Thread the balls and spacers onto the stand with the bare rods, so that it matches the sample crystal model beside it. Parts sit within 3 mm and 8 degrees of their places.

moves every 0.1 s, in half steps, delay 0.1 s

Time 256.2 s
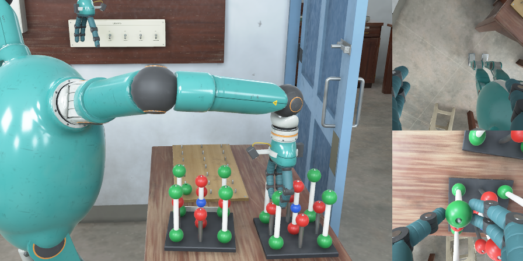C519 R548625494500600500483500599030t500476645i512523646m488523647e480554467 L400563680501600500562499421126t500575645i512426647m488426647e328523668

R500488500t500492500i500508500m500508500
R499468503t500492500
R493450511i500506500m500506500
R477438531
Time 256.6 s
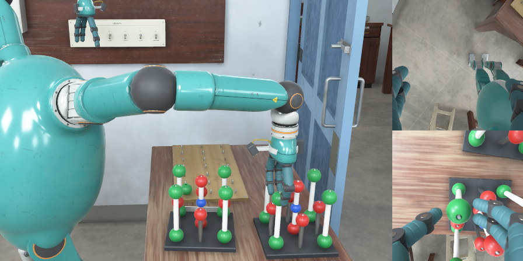C519 R548621494500600500483500599044t500469645i512530646m488530647e479554466 L400563680501600500562500421126t500575645i512426647m488426647e328523668

R459438553
R446456570
R437480580
R434494585
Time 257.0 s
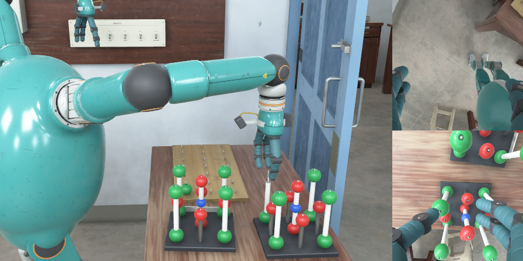C519 R540609504501600500483501599049t500466645i512533646m488533647e476552465 L399563680501600500562500421126t500575645i512426647m488426647e328523667

R436500584
R434502585503500501500
R434502585
R434508585
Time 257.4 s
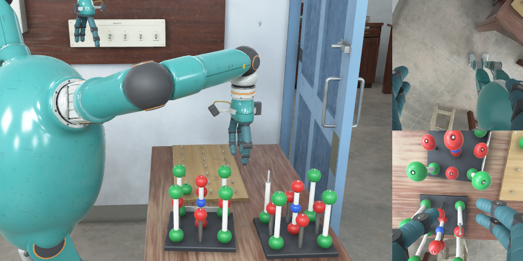C519 R525609523501600499484501599050t500466645i512533646m488533647e477552466 L400563680501600500562500421126t500575645i512426647m488426647e328523667

R436518584
R438532581
R440544576
R446556570
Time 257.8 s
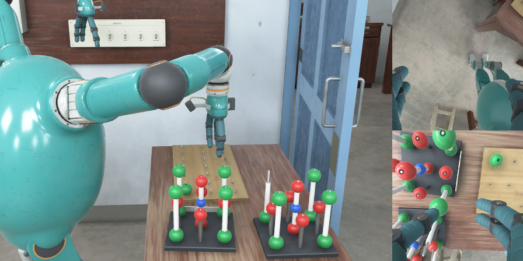C519 R511613541501600499483501599050t500466645i512533646m488533647e485553471 L399563680501600500562500421126t500575645i512426647m488426647e328523667

R449566567
R453576559e553520553
R457580553e549524555
R464578547e545528556
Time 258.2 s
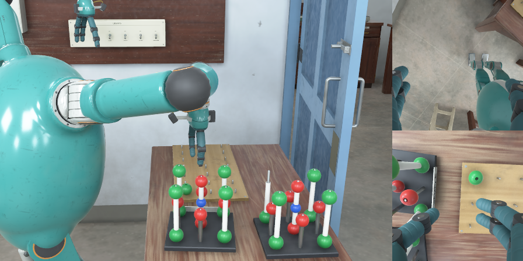C519 R499627555500600499484501599050t500466645i512533646m488533647e496557482 L400563680501600500562500421126t500575645i512426647m488426647e328523667

R470578536e540538552
R483558523
R491540510
R496520501
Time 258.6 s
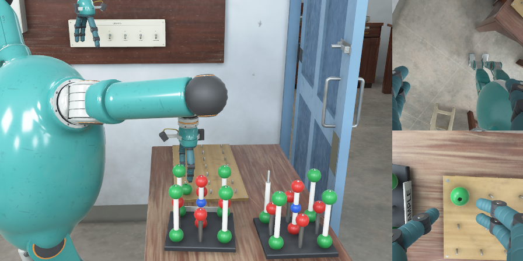C519 R493643564500600500484501599050t500466645i512533646m488533647e505564493 L400563680501600500562500421126t500575645i512426647m488426647e328524668

hold
R500500500
hold
R500504500t500504500i500496500m500496500
R497522499t500511500i500488500m500488500
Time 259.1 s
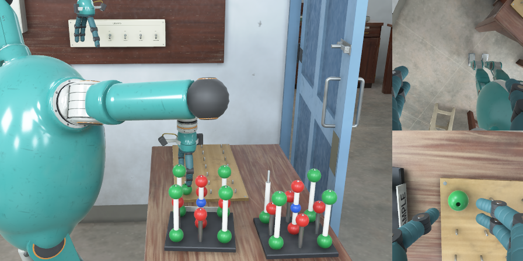C519 R492646564500600500484500599050t500466645i512533646m488533647e506566494 L400563680501600500562499421126t500575645i512426647m488426647e328524668

R496542499t500511500m500488500
R496544501t500501500i500499500m500499500
R498534501t500505499i500497499m500496499
R499518498t500500501i500499500m500499500
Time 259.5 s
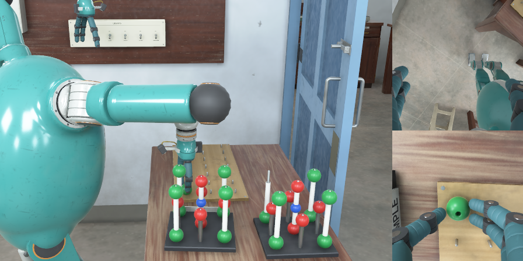C519 R492653564500600500484500599031t500476645i512523646m488523647e507570495 L400563680501600500562499421126t500575645i512426647m488426647e328524668

R499506498t500505499i500496499m500495499
R500502500t500506498i500494499m500494499
Rt500509497i500493498m500493498
Ri500494499
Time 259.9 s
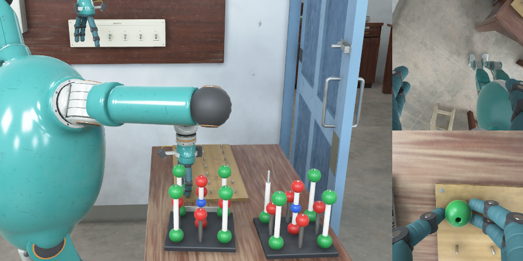C519 R492655564500600500484500599029t500476645i512523646m488522646e507571496 L399563680501600500562499421126t500575645i512426647m488426647e328524668

hold
hold
R500496500
R500474500
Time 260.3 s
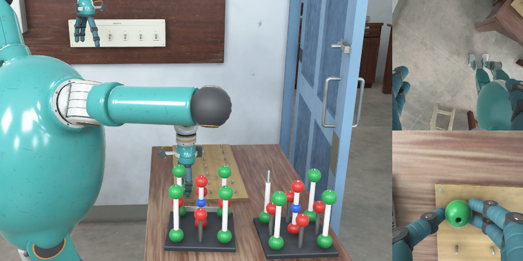C519 R492655564500600500484500599028t500477645i512522646m488522646e507571496 L399563680501600500562499421126t500575645i512426647m488426647e328524668

R502446499
R509418495
R517400488
R529396479
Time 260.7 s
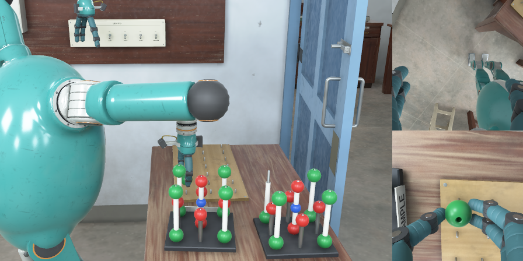C519 R492644563500600500484500599028t500477645i512522646m488522646e505565493 L400563680501600500562499421126t500575645i512426647m488426647e328524668

R539402471
R551414463
R562424455
R572440447
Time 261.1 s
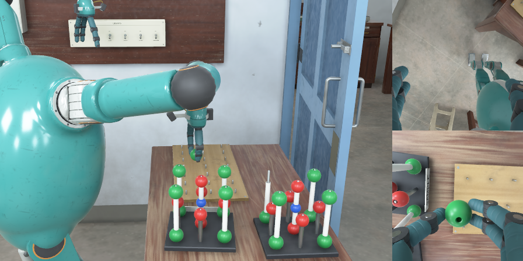C519 R501623557500600500483500599028t500477645i512522646m488522646e497557483 L399563680501600500562499421126t500575645i512426647m488426647e328524668

R579456440
R585472434
R587484433
R589494433
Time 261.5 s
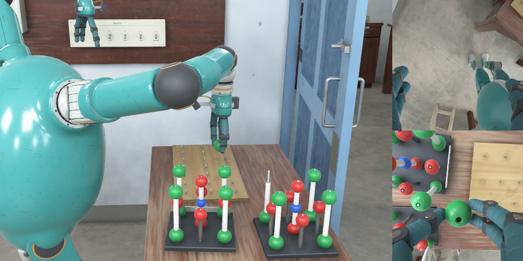C519 R518612544500600501483499599028t500477645i512522646m488522646e489554475 L399563680501600500562499421126t500575645i512426647m488426647e328524668

R587498435
R582500437
R575502442
R557502457
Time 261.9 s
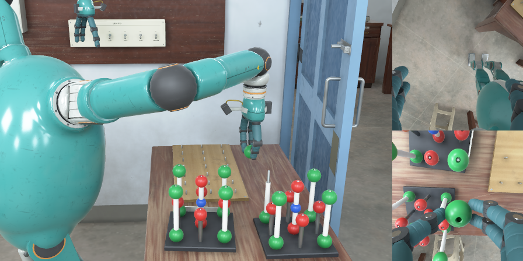C519 R537611530500600501483499599028t500477645i512522646m488522646e488555474 L400563680501600500562499421126t500575645i512426647m488426647e328524668

R536500475
R517500488
hold
hold
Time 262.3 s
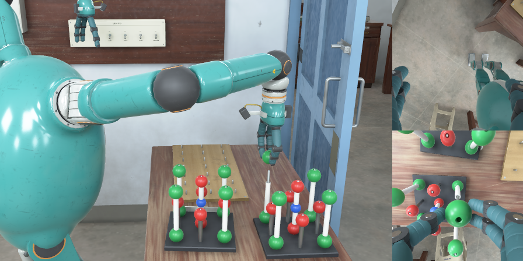C519 R546611524500600501483499599028t500477645i512522646m488522646e489555475 L400563680501600500562499421126t500575645i512426647m488426647e328524668

hold
R501512502
R501524502
R500528500
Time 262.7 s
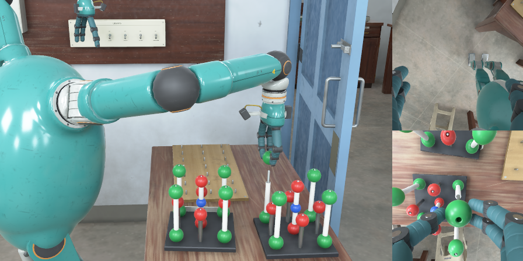C519 R546612524500600500483500599028t500477645i512522646m488522646e489556475 L399563680501600500562499421126t500575645i512426647m488426647e328524668

R500526500
R500526500
R500528500
R500530500
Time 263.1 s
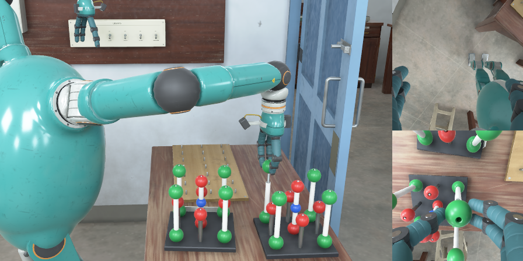C519 R546619524500600500483500599028t500477645i512522646m488522646e490556475 L399563680501600500562499421126t500575645i512426647m488426647e328524668

R499528498
R499516498
hold
hold
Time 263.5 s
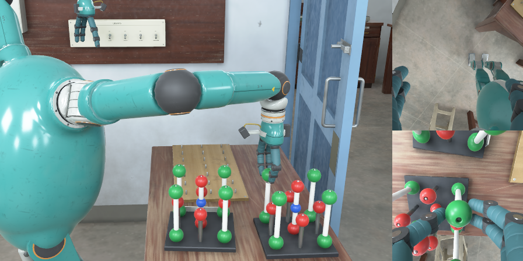C519 R546624524500600500483500599028t500477645i512522646m488522646e490557475 L400563680501600500562499421126t500575645i512426647m488426647e328524668

R500500500
hold
R500502500t500504499i500497499m500497499
R500504500t500501500i500499500m500500501
Rt500498500i500502500m500502500
R500502500t500497500i500503500m500503500
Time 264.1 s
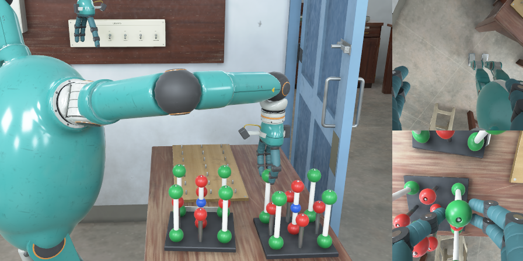C519 R546624524500600500484500599030t500476645i512523646m488523647e490557475 L400563680501600500562499421126t500575645i512426647m488426647e328524668

R500498500t500496500i500504500m500504500
R500494500t500492500i500508500m500508500
R500480500t500492500i500508500m500509500
R500464500t500493500i500507500
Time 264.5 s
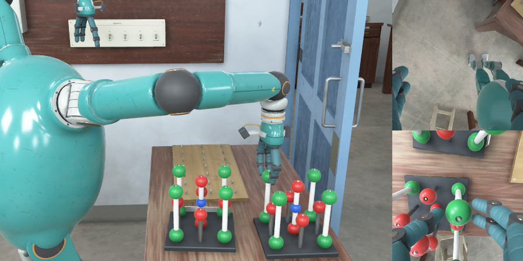C519 R546624524500600500483500599041t500470645i512529647m488528647e490557475 L400563680501600500562499421126t500575645i512426647m488426647e328524668

R498442501
R494422500
R473424501
R442444504
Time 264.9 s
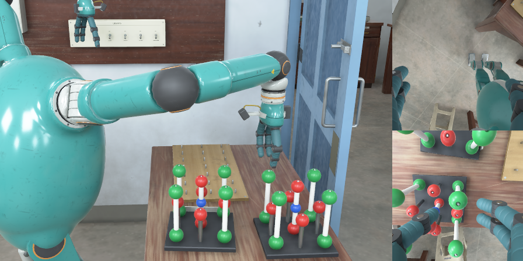C519 R545609524500600501484500599051t500466645i512534646m488534647e489555474 L400563680501600500562499421126t500575645i512426647m488426647e328524668

R419462505
R409472507
R411478506
R419480505
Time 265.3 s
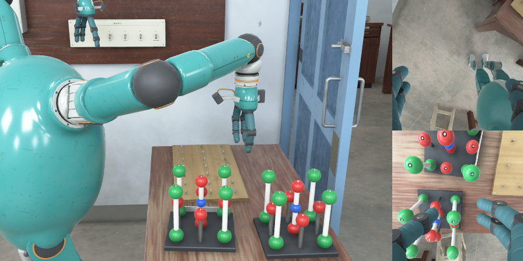C519 R527601524501600500483500599051t500465645i512534646m488534647e480552468 L399563680501600500562499421126t500575645i512426647m488426647e328524668

R436484504
R455490503
R475496502
R492498501
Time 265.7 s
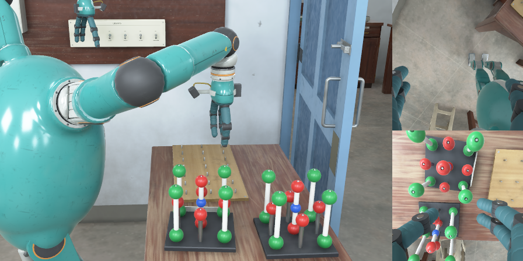C519 R514599525501600500483500599051t500465645i512534646m488534647e473549464 L399563680501600500562499421126t500575645i512426647m488426647e328524668

hold
hold
hold
hold
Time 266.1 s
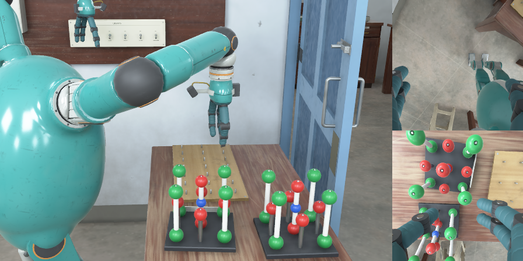C519 R514598525500600500484500599051t500465645i512534646m488534647e472549464 L400563680501600500562500421126t500575645i512426647m488426647e328524668

hold
hold
hold
hold
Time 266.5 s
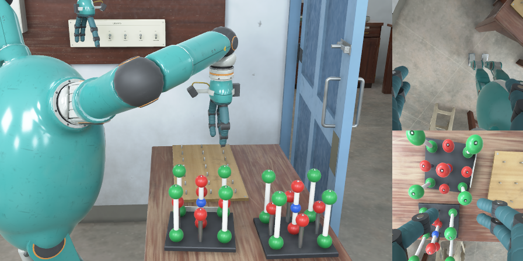C519 R514598525500600500483500599051t500465645i512534646m488534647e472549464 L400563680501600500562499421126t500575645i512426647m488426647e328524668

hold
hold
hold
hold
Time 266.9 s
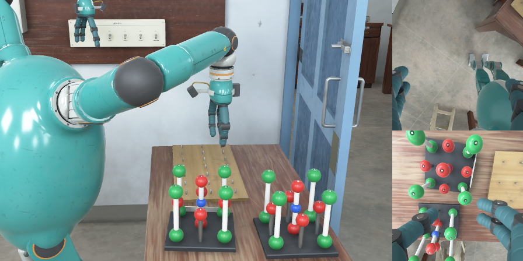C519 R514598525500600500483500599051t500465645i512534646m488534647e472549464 L400563680501600500562499421126t500575645i512426647m488426647e328524668

done
